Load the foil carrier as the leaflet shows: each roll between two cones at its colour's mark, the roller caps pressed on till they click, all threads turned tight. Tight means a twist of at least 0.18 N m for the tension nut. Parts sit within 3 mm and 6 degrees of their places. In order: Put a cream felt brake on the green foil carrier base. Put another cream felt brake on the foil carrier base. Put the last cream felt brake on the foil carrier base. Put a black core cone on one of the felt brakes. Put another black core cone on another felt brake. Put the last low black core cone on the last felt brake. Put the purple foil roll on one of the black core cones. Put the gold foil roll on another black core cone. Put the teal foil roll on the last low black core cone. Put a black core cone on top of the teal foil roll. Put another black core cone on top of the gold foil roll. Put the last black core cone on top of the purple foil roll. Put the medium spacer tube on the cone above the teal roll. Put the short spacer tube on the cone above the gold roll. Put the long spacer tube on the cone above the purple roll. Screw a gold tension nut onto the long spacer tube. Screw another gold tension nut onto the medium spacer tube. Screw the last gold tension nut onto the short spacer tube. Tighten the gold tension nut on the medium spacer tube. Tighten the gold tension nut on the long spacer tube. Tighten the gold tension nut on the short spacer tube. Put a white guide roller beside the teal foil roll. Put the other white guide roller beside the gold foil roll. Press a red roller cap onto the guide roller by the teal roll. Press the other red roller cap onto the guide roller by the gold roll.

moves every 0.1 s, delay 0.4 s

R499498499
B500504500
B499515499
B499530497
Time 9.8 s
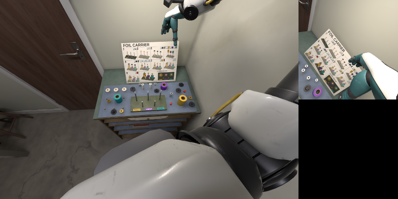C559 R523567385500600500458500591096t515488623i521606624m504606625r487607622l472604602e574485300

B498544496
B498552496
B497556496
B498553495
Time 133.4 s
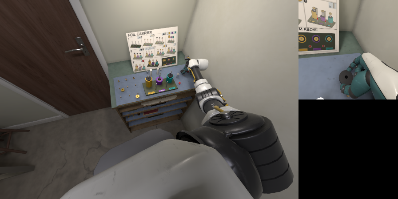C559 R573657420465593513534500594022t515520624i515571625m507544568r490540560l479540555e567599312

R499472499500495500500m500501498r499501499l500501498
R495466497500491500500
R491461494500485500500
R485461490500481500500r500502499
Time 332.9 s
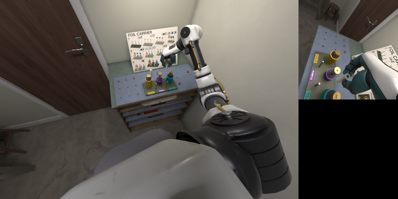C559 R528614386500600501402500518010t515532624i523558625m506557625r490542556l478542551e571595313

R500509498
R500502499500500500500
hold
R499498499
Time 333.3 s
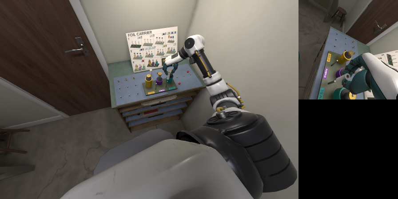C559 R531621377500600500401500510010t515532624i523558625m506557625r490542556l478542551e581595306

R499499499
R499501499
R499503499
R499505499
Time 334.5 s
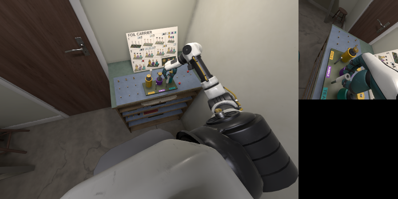C559 R532631377499600500400499510010t515532624i523558625m506557625r490542556l478542551e580598304

R499515499
R500507499
hold
hold
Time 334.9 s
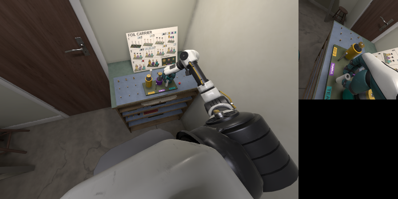C559 R532641377498600500400499510010t515532624i523558625m506557625r490542556l478542551e577602302

R499498499
hold
hold
R498498499
hold
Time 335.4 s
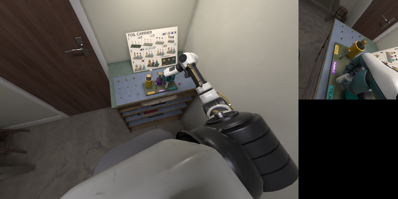C559 R532644377499600500400499510010t515532624i523558625m506557625r490542556l478542551e576604301

hold
Rt500511497m500495498r500501500
R499497499t500505499i500497499m500498499
R499495499t500499500i500501500m500501500r500499500
R499489499t500498500i500503500m500502500r500499500
R499483499500502500500t500496500i500505500m500504500
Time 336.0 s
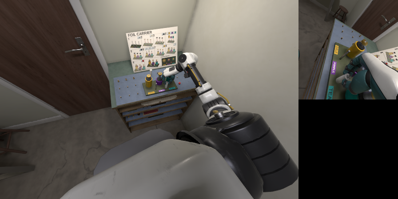C559 R531644377499600500400499510010t515532624i523558625m506557625r490542556l478542551e575604301

R498471500500507500500t500492500i500509500m500511500r500499502l500499502
R497460501500513500500m500509500r500499503l500499503
R494454505500517500500t500498500r500499507l501498506
R490455510500518500500l501499504
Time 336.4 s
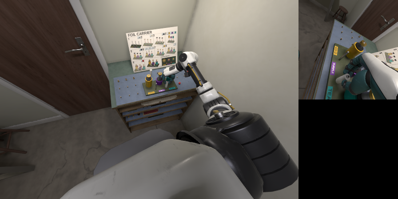C559 R531642377499600500401499510014t515530625i524560625m506559626r490542556l478542551e576603301

R483465518500518500500r500499504l500500503
R478477525500517500500r500500502l500500502
R473489532500517499500r500500502
R469499536500518499500r500500502
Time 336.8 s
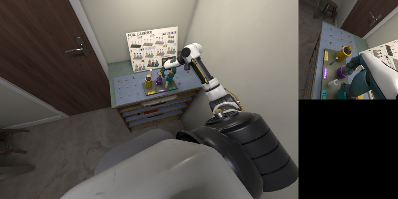C559 R530626379499600500404499529029t515524625i524568625m506568626r490540561l478540555e581599302

R467508536500519499500r500500502l501500501
R468515535501520499500
R471521533501520499500
R473526531501519499500l500499501
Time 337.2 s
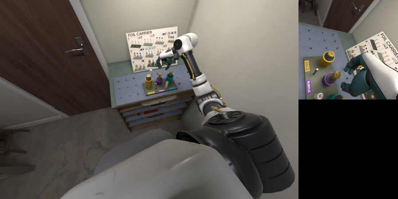C559 R521618390499600500414499551028t515525625i524568625m506568626r490540564l478540558e567602309

R477532527501519499500
R481535521501518499500
R489531511501513499500
R495523504501507499500
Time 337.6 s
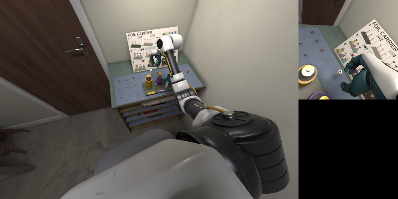C559 R509625405499600499432500573028t515525625i524568625m506568626r490540566l479540559e543604315

R499514499501503499500
hold
hold
R500498499
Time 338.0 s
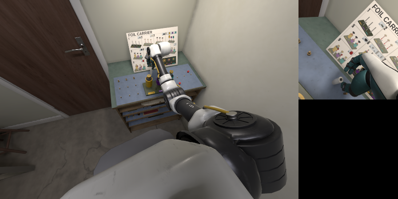C559 R503638413499600499449500586028t515525625i524568625m506568626r490540566l478539560e530603316

hold
hold
R501498499
hold
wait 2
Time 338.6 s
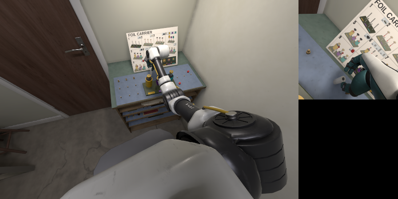C559 R502641413500600500451500587028t515525625i524568625m506568626r490540566l478539560e528604315

R500506498
R500514497
R500516497
R500511498
R500505499
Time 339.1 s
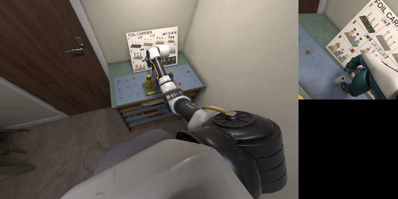C559 R503641413500600500451500587028t515525625i524568625m506568626r490540566l478539560e529604315

hold
hold
hold
Rt500511500i500489500m500489500
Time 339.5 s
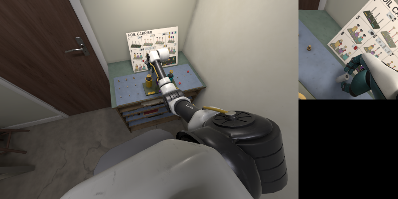C559 R503647412500600500451500587028t515525625i524568625m506568626r490540566l478539560e529605314

Rt500505499i500498500m500498499
Rt500505500i500496500m500496500
Rt500505500i500495500m500495500
Rt500504499i500496499m500496499
Rt500504500i500496500m500496500
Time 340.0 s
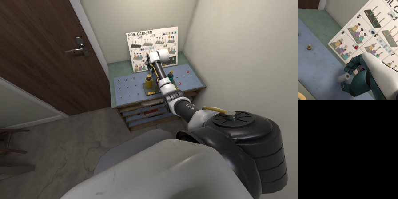C559 R503647412500600500451500587024t515527625i524566626m507566626r490540566l478539560e529605314

Rt501504498i499498499m500499499
Rt501508498i499496499m500497499r500500498l500501498
Rt501513496i499494498m499495497r500500497l501500497
Rl501501497
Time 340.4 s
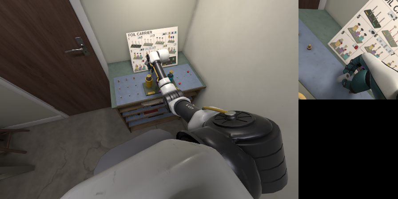C559 R503647412500600500451500587012t515533625i524560626m507560626r490540566l478539560e529605314

Rt501511497r500500497l501501497
Ri499493498m500495498r500500497
Rl500500498
Rr500500497l500500498
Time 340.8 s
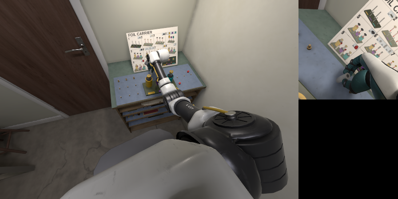C559 R503647412500600500451500587011t515534624i524560626m506560625r490540564l478539558e529605314

hold
R499496499i498494498r500501497l500501498
R499492499
R499487499
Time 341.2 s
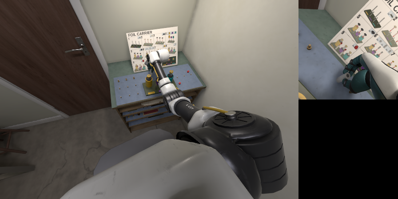C559 R503647412500600500451500587010t515535624i524559626m506559625r490540561l479540555e529605314

R500483498r500501498l500501498
R501478496500501500500
R502475491500502500500
R503471482500504500500m500496499r499502499
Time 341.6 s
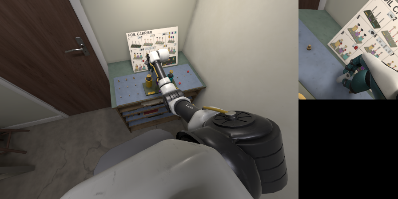C559 R503646413500600500451500587010t515534624i524559626m506559625r490541558l478541553e529605314

R505467470500507500500
R507464462500509500500
R508466457499510500500
R509469455499511500500
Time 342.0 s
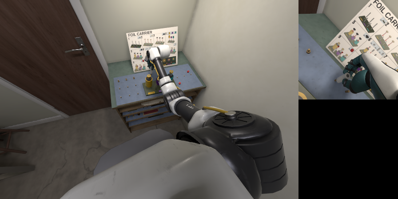C559 R503639411500600500452500588010t515534624i524560626m506559625r490542556l478542551e530605314

R509472453499511500500
R509477454499510500500
R508485457499509500500
R506496464499507500500
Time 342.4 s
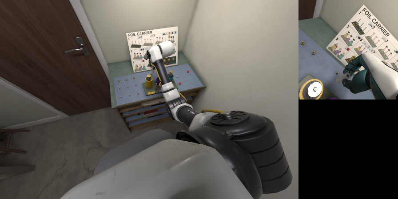C559 R506626398500600501462499593010t515534624i524560626m506559625r489543556l478542551e533612306

R504507473499506499500
R503514484499504499500
R500517492499503500500
R500514497
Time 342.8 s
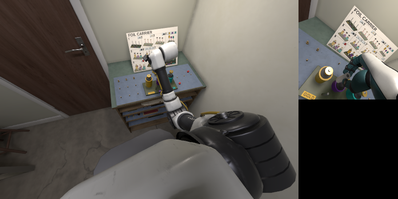C559 R510617380500600501476499597010t515534624i524560626m506559625r489543556l478542551e534618297

hold
R499500499
hold
hold
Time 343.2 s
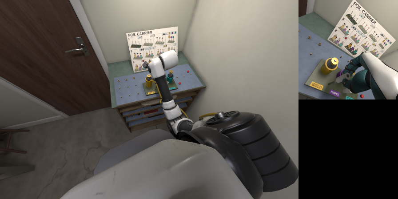C559 R512622372500600500483500599010t515534624i524560626m506559625r489543556l478542551e534622289

hold
hold
R499499499
hold
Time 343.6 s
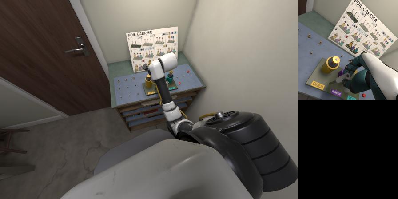C559 R512624372500600500483500599010t515534624i524560626m506559625r489543556l478542551e534623288

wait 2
R499501498
R500504498
R500505498
R500506498
R499509497502500500500
R500514497504500501500
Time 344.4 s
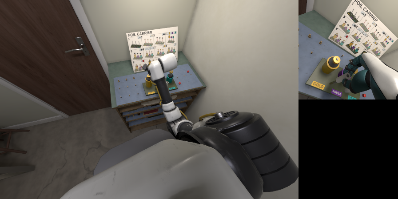C559 R512624372500600500483500599010t515534624i524560626m506559625r489543556l478542551e534623287

R500519497
R500522498502500500500
R499524499
R499524499
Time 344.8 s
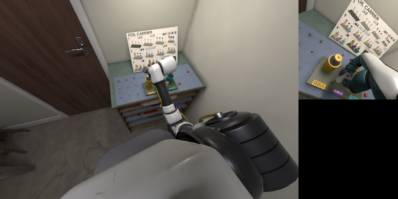C559 R512628371500600501483499599010t515534624i524560626m506559625r489543556l478542551e535624285

R499521499
R499516499
R499509499
hold
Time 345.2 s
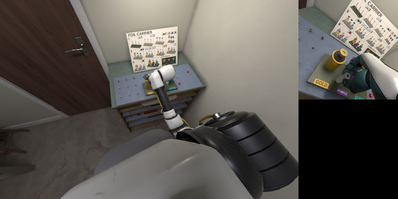C559 R512638371499600504483496598010t515534624i524560626m506559625r489543556l478542551e537626278

hold
R499497499t501508498i499495498m500497499
R499495499t500503499i500498499m500499499
R499491499t500499500i500501500m500501500
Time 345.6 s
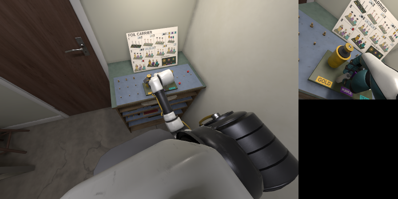C559 R512644371499600504483496598010t514535624i524560626m506559625r489543556l478542551e537627275

R500485499t500497500i500503500m500503500
R500473500500501500500t500495500i500505500m500505500
R501462501500502500500t501493500i500508500m500507500r500498504l500498504
R504453504499503500500i500505500m500505500r500499504l500499503
R509450506499504500500r500498507l501498506
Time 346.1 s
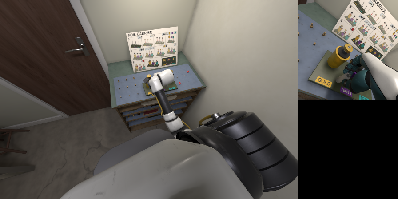C559 R512643371499600504483496598012t514534624i524560626m506560625r489543556l478542551e537627275

R516458511499503499500t500499500r500500504l501500503
R524470516499503499500r500500503l500500503
R533484522499503500500r500500502l500500502
R540495527500503500500r500500502
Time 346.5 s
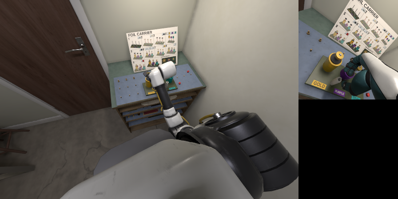C559 R513629372499600504486496599025t515527624i524568626m506567626r490542559l478541553e536625283

R543505529500503500500
R544512530500504500500r500500502l501500501
R543518530500504500500
R543522529500504500500r500499501
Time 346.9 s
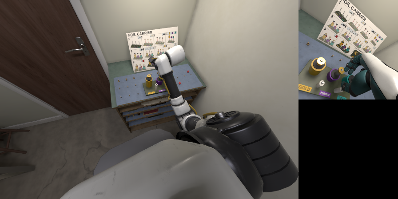C559 R523616379500600502490498599027t515526624i524568626m506568626r490541563l478540557e548618295

R542524529500504500500l500499501
R542525529500504500500
R541526529501504500500
R541528528501504500500
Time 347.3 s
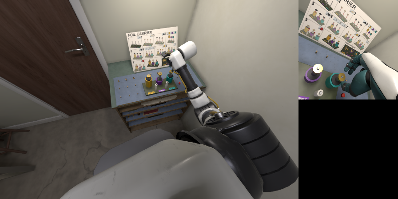C559 R540621391500600501495499600027t515526624i524568626m506568626r490541566l479540559e568609299

R540528528501504499500
R539528527500504499500
R535526525500503499500
R533525523501503499500
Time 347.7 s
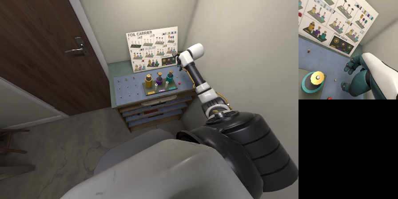C559 R558632403499600500501500600027t515526624i524568626m506568626r490540566l478539560e574604302

R527521519501502499500
R521518515
R513512509500501499500
hold
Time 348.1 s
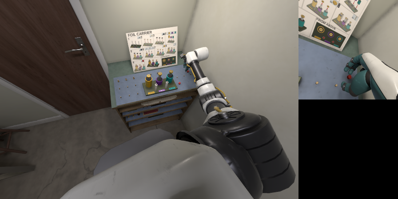C559 R575644415499600499506501600027t515526624i524568626m506568626r490540566l478539560e570599310

R498500499
hold
hold
hold
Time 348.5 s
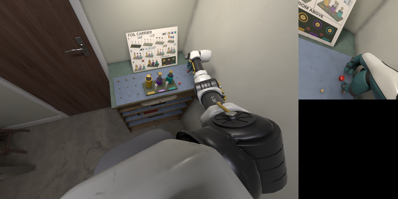C559 R585651422499600499509501600027t515526624i524568626m506568626r490540566l478539560e562591321

hold
hold
R499497497
R499497496
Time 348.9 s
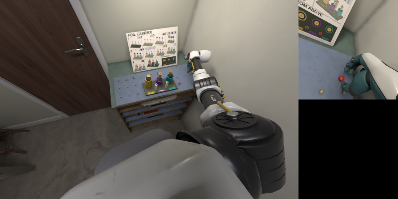C559 R585652422500600500509500600027t515526624i524568626m506568626r490540566l478539560e561590322

hold
hold
hold
R499505498
R499511499
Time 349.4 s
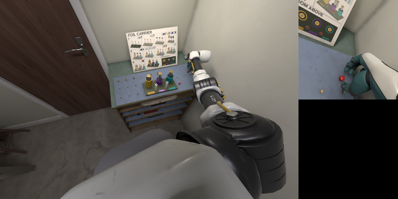C559 R585652422500600500509500600027t515526624i524568626m506568626r490540566l478539560e562591321

R498513499
R499508498
R499503497
R499499497501500500500
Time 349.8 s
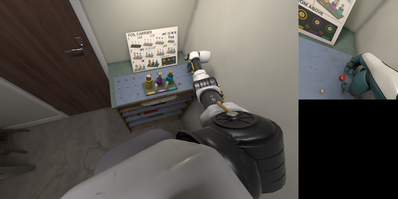C559 R585654422500600499509501600027t515526624i524568626m506568626r490540566l478539560e561591322

hold
hold
hold
hold
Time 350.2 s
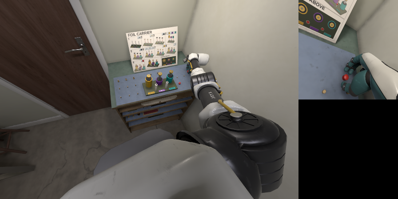C559 R585658422500600500509500600027t515526624i524568626m506568626r490540566l478539560e558587325

R499496496
hold
hold
hold
Rt500505500i500495500m500494500
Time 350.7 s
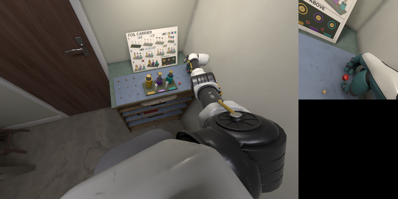C559 R585658422500600500509500600027t515526624i524568626m506568626r490540566l478539560e558587325

hold
Rt500505500i500494500m500494500
Rt500504500i500494500m500494500
Rt500504500i500494500m500494500
Rt500504500i500495500
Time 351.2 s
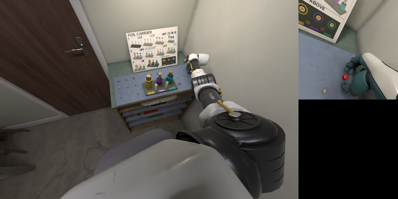C559 R585658422500600500509500600025t515527624i524567626m506567626r490540566l478539560e558588324

Rt500501499i499498499m500499499
Rt501506498i499498499m500498498r500500499l501500499
Rt501510497i499496498m500496498r500500497l501500497
Rt501512497i499495498m500495498
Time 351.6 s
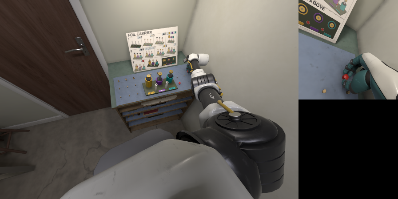C559 R585658422500600500509500600011t515532625i524559626m506559626r490540566l478539560e558588324

Rr500500497l501500497
Ri499494498m499494498r500500497l501501497
hold
Rr500500497l500500498
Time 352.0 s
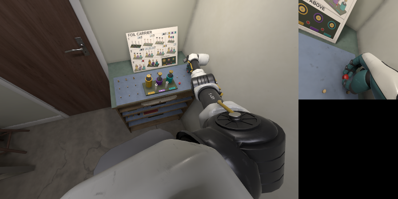C559 R585658422500600500509500600009t515534624i524558625m506557625r490540565l479539559e558588324

Rr500501497l500500498
R498496496
R495492493500499500500
R491487490500498500500m500495498r500501498l500501499
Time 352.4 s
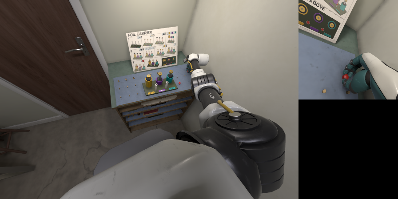C559 R585658422500600500509500600008t515534624i524558625m506557625r490540561l479540555e558588324

R486482486500496500500
R481477482500493500500
R477474479500490500500r500501499l500501499
R473470476500488501500
